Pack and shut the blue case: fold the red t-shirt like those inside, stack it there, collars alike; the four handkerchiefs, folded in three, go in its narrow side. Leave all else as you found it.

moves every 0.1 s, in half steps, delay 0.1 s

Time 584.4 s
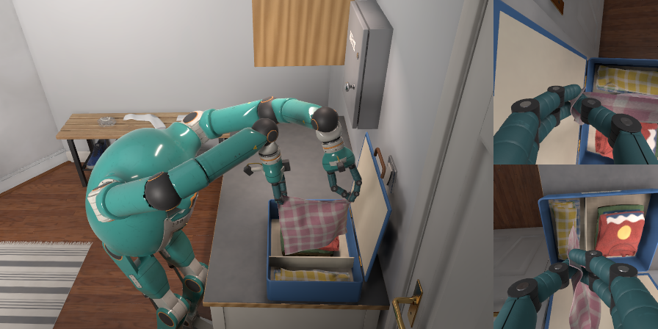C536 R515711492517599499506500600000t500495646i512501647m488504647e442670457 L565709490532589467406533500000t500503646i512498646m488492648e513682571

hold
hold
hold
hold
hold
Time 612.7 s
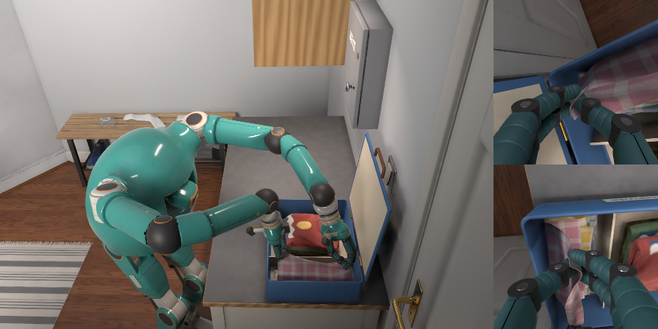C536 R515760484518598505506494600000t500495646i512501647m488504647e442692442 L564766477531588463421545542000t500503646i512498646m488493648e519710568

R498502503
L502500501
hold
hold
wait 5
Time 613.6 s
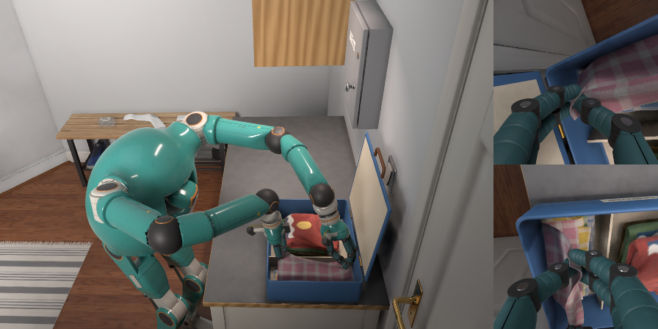C536 R515761484518598506506493600000t500495646i512501647m488504647e442693442 L564767478531588464420545541000t500503646i512498646m488493648e519710569

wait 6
R499506506503500499500 L503504506500498500500
R500510512 L505508512502494501500
R501512514 L505512516501492503500
R500512516502500501500 L505512516501492503500
R500512516 L505512516502492501500
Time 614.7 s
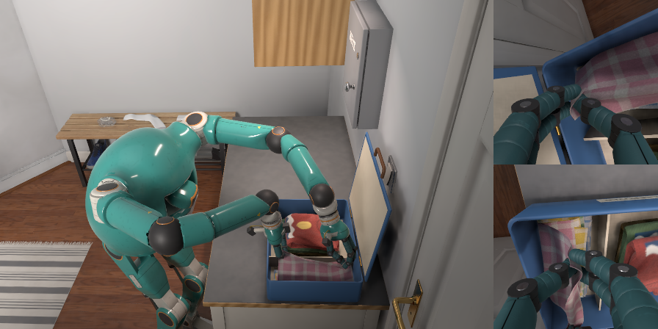C536 R515762486518598507506492600000t500495646i512501647m488504647e443694442 L564769480531589466419544538000t500503646i512498646m488493648e519711570

R501512514503498499500 L503512515502494501500
R499512513 L503512515502494501500
R499512513504500500500 L503512515502492501500
R501514514 L504512514501492503500
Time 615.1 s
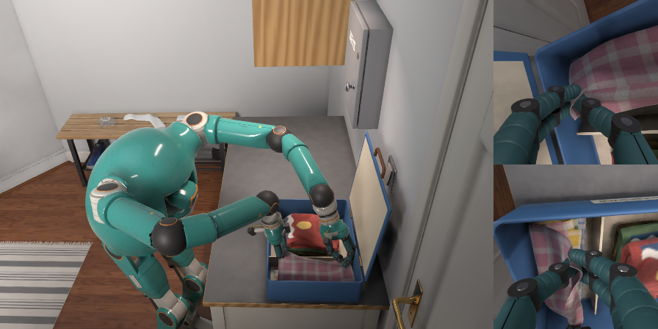C536 R515765489518598508505491599000t500495646i512501647m488504647e444696443 L565771483532589468416542535000t500503646i512498646m488493648e520711572

R500516512504500500500e503504502 L505514512501490503500
R501518510504500500500 L505516512499490502500e503498504
R500516509504500500500 L503514511499490502500
R500516512506500501500 L503512511501492503500
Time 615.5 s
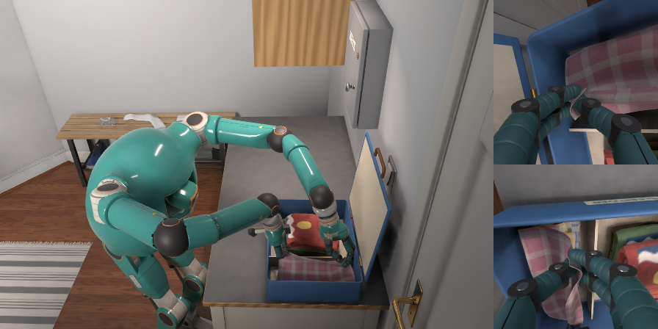C536 R516768492518598511505488599000t500495646i512501647m488504647e445697444 L565774486532590470413540529000t500503646i512498646m488493648e521712573

R499516511 L502516513501492503500
R499510506503500499500
R499504502
hold
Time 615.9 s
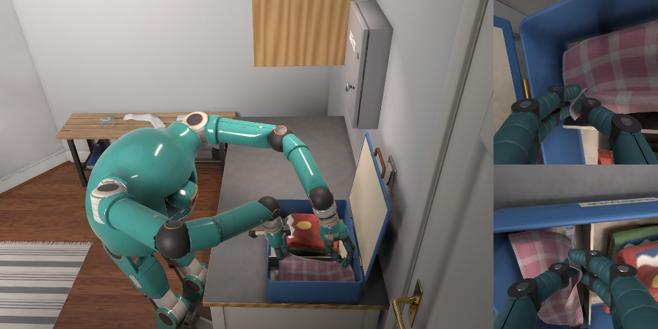C536 R516771494518597514505485599000t500495646i512501647m488504647e446699444 L566777488532591472411539525000t500503646i512498646m488493648e521712574

hold
hold
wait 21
R498504495497500501500 L499504493498496499500
R498506487493500501500 L499508486498494499500
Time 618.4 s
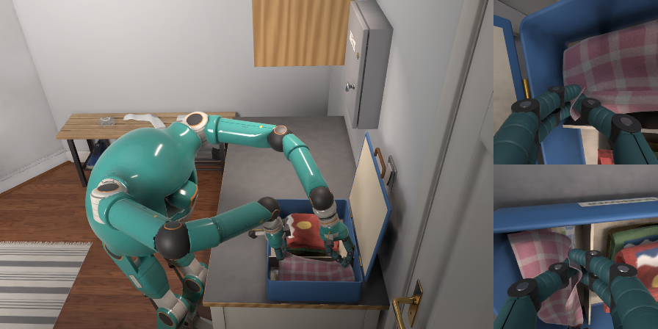C536 R516771493519597514505485599000t500495646i512501647m488504647e446699443 L566777488532590472411539524000t500503646i512498646m488493648e521712574

R497508485490500501500 L500510484498492499500
R497508485490500501500 L500508484497492498500
R497508485490502501500 L500508484497492498500
R496506486490502501500 L498508483497492498500
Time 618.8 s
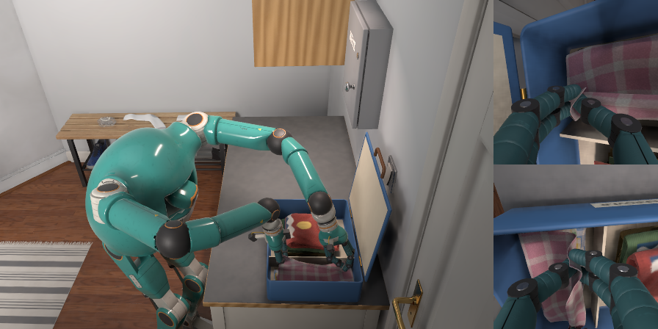C536 R516773490518598508506491599000t500495646i512501647m488504647e446699444 L565778485534590472410540518000t500503646i512498646m488493648e520713571

R498508487488500500500 L500508484498494499500
R499508486488500500500 L502508485497494501500
R499510486488502500500 L502510485497494501500
R499510486487502502500 L501508487497494501500
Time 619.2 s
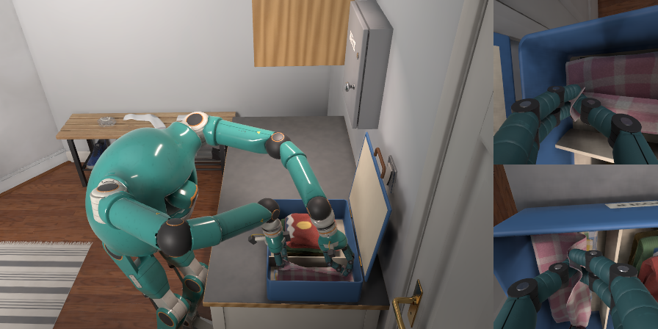C536 R516775487518598500506499600000t500495646i512501647m488504647e447698445 L565780481535589472409540513000t500503646i512498646m488493648e518715567

R498510487486500501500t500518491 L499508486499496502500
R498508487488500500500 L501508487499496502500
R498506492493502501500 L500506491
L502502497498498499500
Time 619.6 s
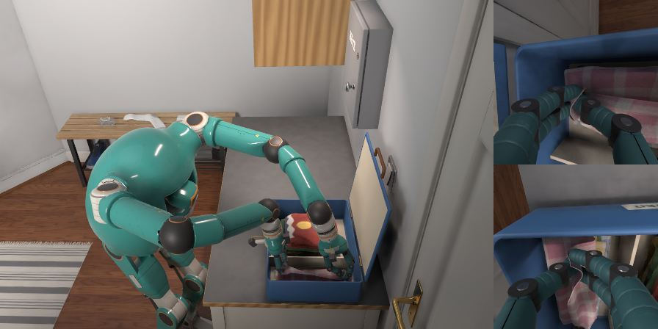C536 R515777484517598491507507599000t500495646i512501647m488504647e448698446 L565782478535589472408539510000t500503646i512498646m488493648e516716564

hold
hold
hold
R497506496493500501500 L500504496500498500500
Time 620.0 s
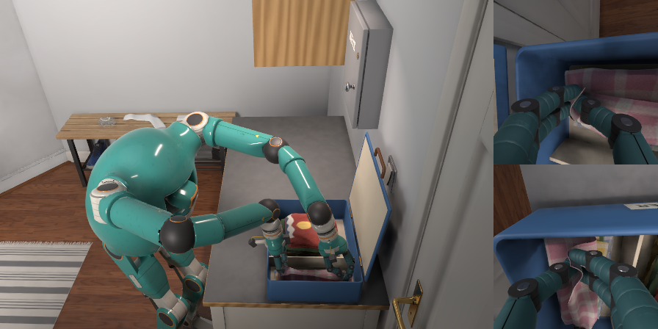C536 R515777483517598491507508599000t500495646i512501647m488505648e448698447 L565782478535589472408539509000t500503646i512497646m488493648e516717563

R497510494484500500500 L500508491499496502500
R498512492481502501500 L500510488499496502500
R499510490480502503500e518490526 L501508489497496501500
R499512490480502503500 L500508488498496499500
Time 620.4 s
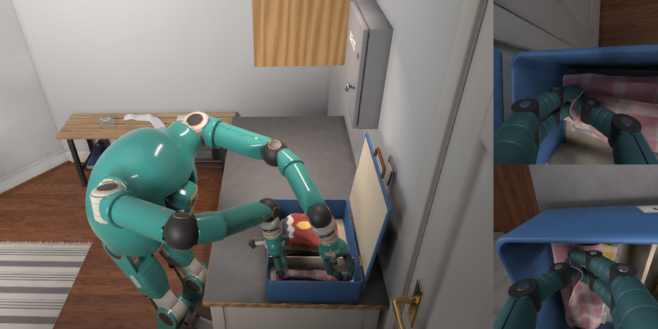C536 R515779482516597480508519598000t500495646i512501647m488505648e450697449 L564783476535589472408538506000t500503646i512497646m488493648e515718561

R498510492481502501500 L499508490498496499500
L499504493
R498502499496500500500
L501500498500500500500
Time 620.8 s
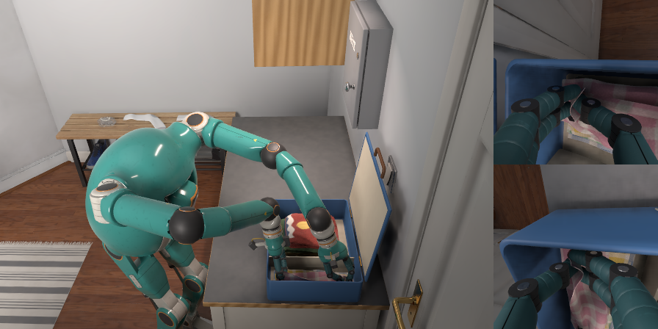C536 R515780480515594470509528595000t500496646i512501647m488505648e453696453 L564784475536589472408538504000t500503646i512497646m488493648e514719559

hold
hold
Rt500517491m500486493 L502500501t500483491
R499498502t500510494i500494496m500492495 L501498503t500491494i500505497m500510495
Rt500497498i500506499m500503498 Lt500505498i500494499m500499497
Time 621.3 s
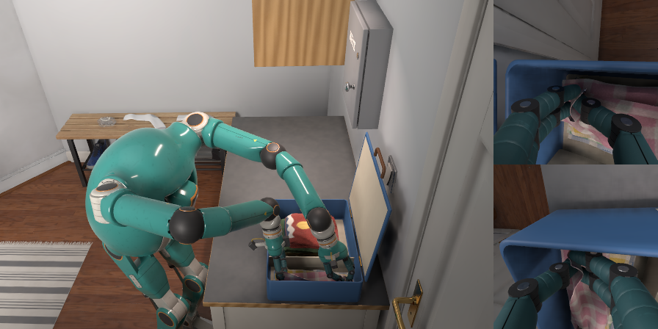C536 R515780480515594470509529595000t500496646i512501647m488505648e453696454 L564784475536589472408538504000t500503646i512497646m488493648e514719558

R499498502t500487500i500515500m500511499 L501498503t500514499i500486500m500491498
Rt500486500i500516500m500512499 L503498504t500515500i500485501m500489499
R499498502t500488500i500512500m500511500 Lt500512501i500488501m500490501
Rt500495500i500505500m500505500 L500498500t500505501i500495501m500495501
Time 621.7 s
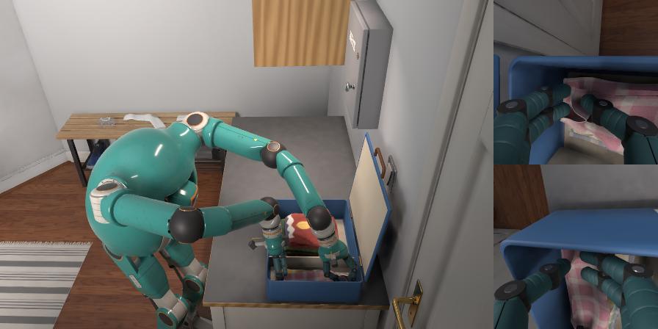C536 R515780480515594470509529595013t500484645i512514646m488514646e453696454 L565784475536589472408538504014t500516645i512485646m488485646e514719559

Rt500499500 L499496502t500501500i500499500
hold
hold
Rm500499500
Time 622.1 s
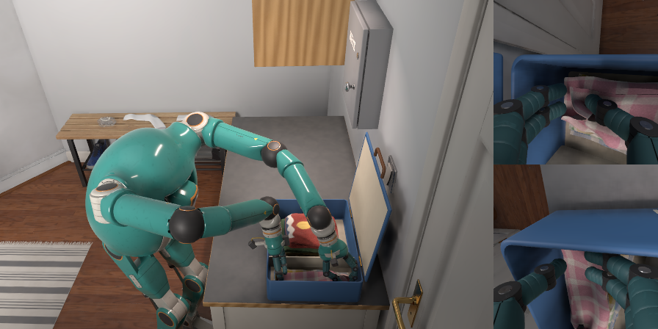C536 R515780480515594470509529595019t500481645i512517646m488517646e453696454 L565783475536589472408538504019t500519645i512482647m488482647e514718560

hold
R500498500
R502492501 L502496501
R502486501503500499500 L503490499
R500484500504500500500 L504486500
R499486502 L503486499
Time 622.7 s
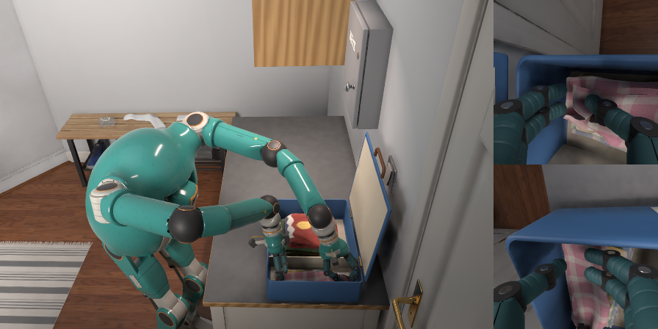C536 R515778480515594471509528596019t500481645i512517646m488517646e453695453 L565782475536589472408538504019t500519645i512482647m488482647e514718560

R500486500503500499500 L503486502
R500482500503500499500 L503484502
R496474500505498498500 L500476504501500503500
R492468502507498499500 L495468509
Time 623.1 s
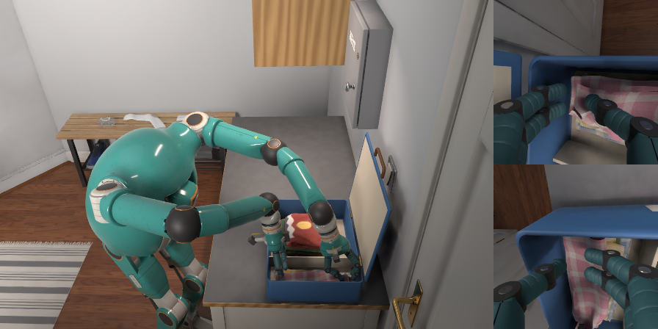C536 R515774481516595473509526596018t500481645i512517646m488517646e451694452 L566779476536589472408538504019t500519645i512482647m488482647e515716560

R490464501509500500500 L494464510499500502500
R490464501509500500500 L495464513499498502500
R490464501509500500500e482480488 L494464510500498504500
R491464500507498499500e483478490 L494464510
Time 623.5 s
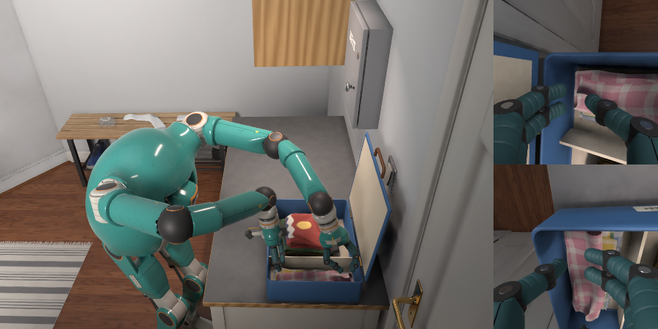C536 R512767481516597480508519598018t500481645i512517646m488517646e448691449 L565771478534590472407537503019t500519645i512482647m488482647e516712564

R491464500507498499500 L494464510501500503500
R487464499509500500500 L495460513501500503500
R471460491511500501500 L489452517500500504500
R451456482512500502500 L481442522501500507500
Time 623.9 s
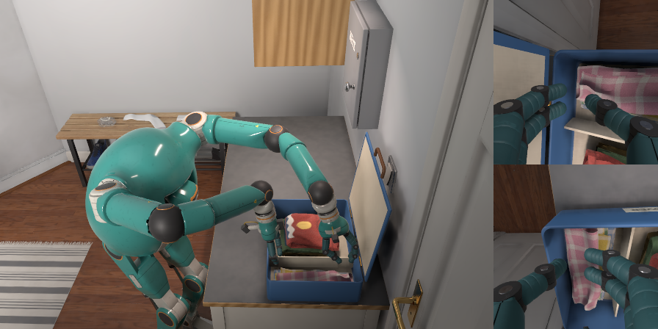C536 R510759481516598486507513599018t500481645i512517646m488517646e443687446 L563763481532591472406534503019t500519645i512482647m488482647e518707566

R442454477512500502500 L476434523501498507500
R440454476512498502500 L476434523503498506500
R441454479511498504500 L478434522503500506500
R445458479511500504500e439480473 L479440521502500508500
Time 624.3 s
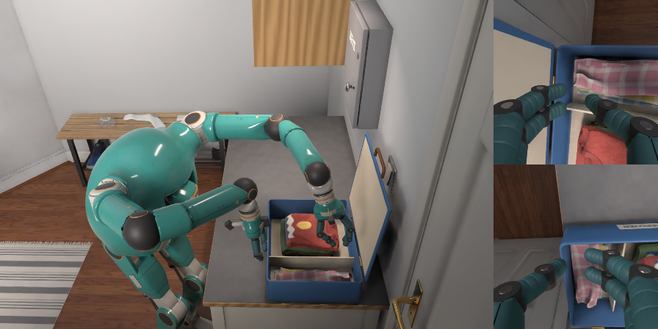C536 R497749477515599495506504600018t500481645i512517646m488517646e430683437 L558749486528592474405530502019t500519645i512482647m488482647e519699572

R467474486e462486486 L488462514
hold
R500500500
hold
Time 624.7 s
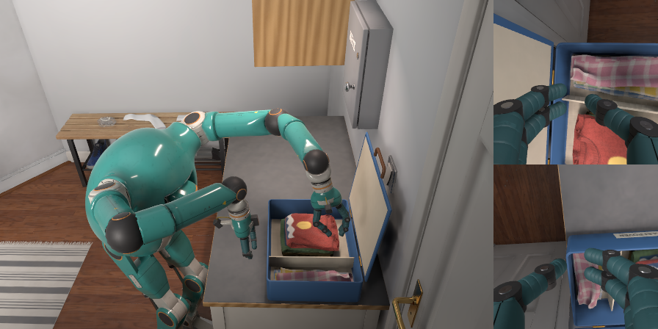C536 R491744474514599499507500600018t500481645i512517646m488517646e422681433 L556742488526593474404527502019t500519645i512482647m488482647e519695575

hold
hold
L506520494502500497500t500495500i500505500m500506500
L512542486501498494500
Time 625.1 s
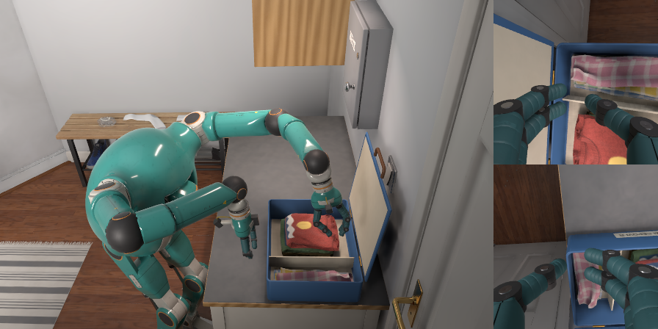C536 R491744474514599499507500600018t500481645i512517646m488517646e422681433 L556742488526593474404527503019t500519645i512482647m488482647e519695574

L517552482501498494500i500505500m500506500
L515548481501500494500t500495500i500505500m500506500
L515550481501500494500i500505500m500506500
L515548481501498494500t500495500i500505500m500506500
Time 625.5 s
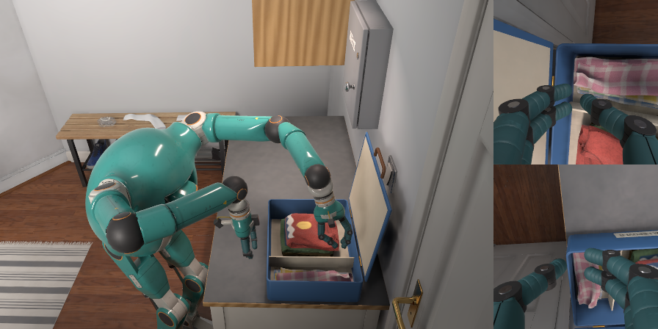C536 R491744474514599499507500600018t500481645i512517646m488517646e422681433 L560753484530592476405532502006t500512645i512488647m488490647e518700570

L517548482501498494500t500495500i500505500m500505500
L516548484501498494500t500495500i500505500
L512544486502500497500t500499499i500502499m500502499
L508538490502500497500t500495498i500505498m500506498
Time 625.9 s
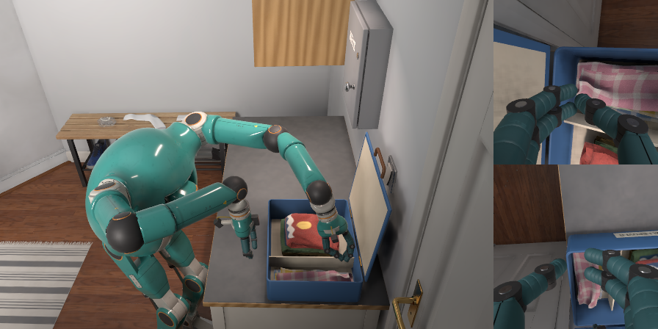C536 R491744474514599499507500600018t500481645i512517646m488517646e422681433 L563764481534591477406535502000t500507645i512494647m488495647e517706565

L507532492t500490495i500509496m500509496
L506532494503500499500t500486493i500511495m500512494
L507534495503500499500t500493497i500505498m500506497
L507536492t500500501i500499500m500501499
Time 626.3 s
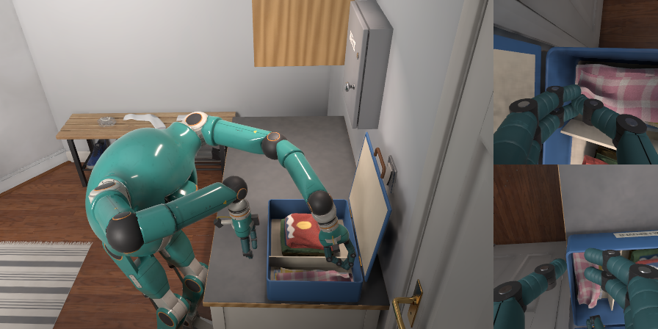C536 R491744474514599499507500600018t500481645i512517646m488517646e422681433 L564771479535591479407536502000t500504644i512498645m488498646e515710561

L507534492501498498500
L506532494503498499500t500499500m500501500
L505520496t500499499i500501500
hold
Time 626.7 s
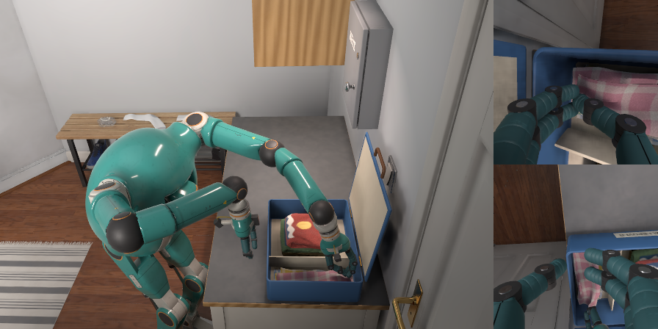C536 R491744474514599499507500600018t500481645i512517646m488517646e422681433 L566778478536591481407537502000t500505645i512496646m488497646e513715557

Lm500502499
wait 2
L499502502
L501506503
L500510504
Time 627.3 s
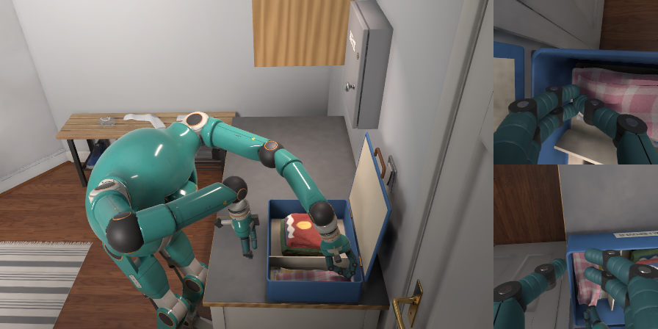C536 R491744474514599499507500600018t500481645i512517646m488517646e422681433 L566778478536591481407537502000t500505645i512496646m488497646e512716556

L500510504
L500508504
L502508505
L501510507t500494497i500505498m500507497
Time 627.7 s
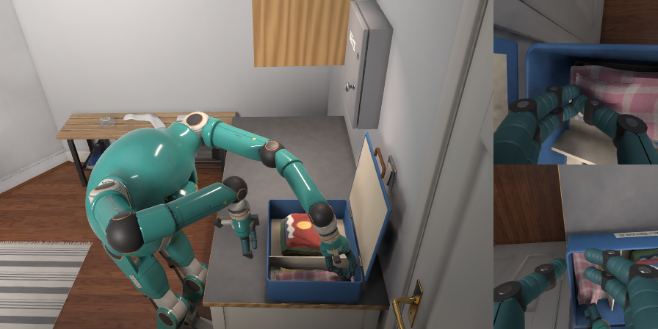C536 R491744474514599499507500600018t500481645i512517646m488517646e422681433 L566780478536591481407537502000t500505645i512496646m488497646e513716557

L501510507t500489494i500509495m500511495
L500510509t500487494i500510496m500511495
L501508510t500488494i500509496
L501508510
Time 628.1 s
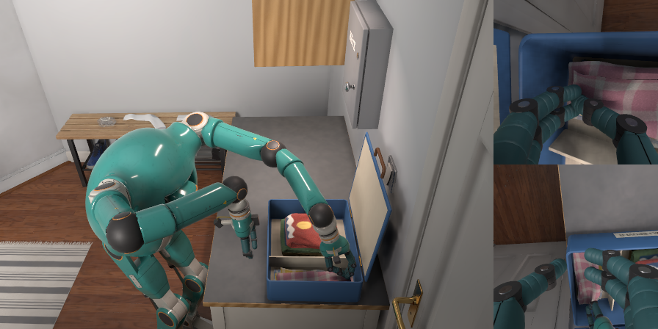C536 R491744474514599499507500600018t500481645i512517646m488517646e422681433 L566782480536591481407537502000t500504644i512498645m488499646e514717559

L501508510m500510495
L500508509
L501506507
L502504508
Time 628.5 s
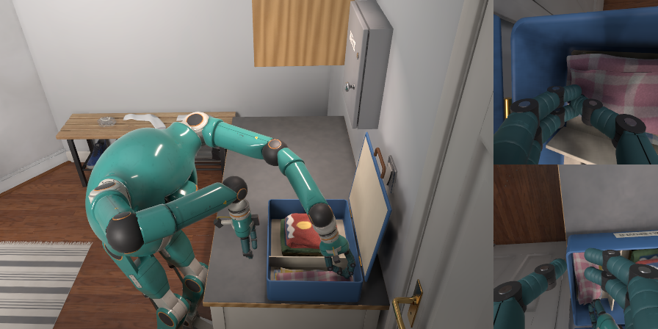C536 R491744474514599499507500600018t500481645i512517646m488517646e422681433 L566784482536591480407537502000t500503644i512498645m488499646e515717561

L501506510
L500506509
L500506509
hold
